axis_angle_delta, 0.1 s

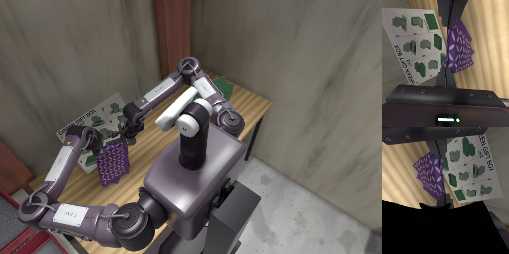R 533 -53 1095, 53 7 -84, 79 -40 47, 2. L 580 46 1092, 42 -21 -88, -79 39 -47, 2. Base. Camera -177 302 2073, 40 -50 -77, -77 -64 1

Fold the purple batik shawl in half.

right position: 2.1 -0.4 0.4; rotation: -0.13 -0.33 0.94 6.9; gripper: 0.4
left position: 1.0 0.2 0.5; rotation: -0.14 -0.35 0.93 6.5; gripper: 0.0
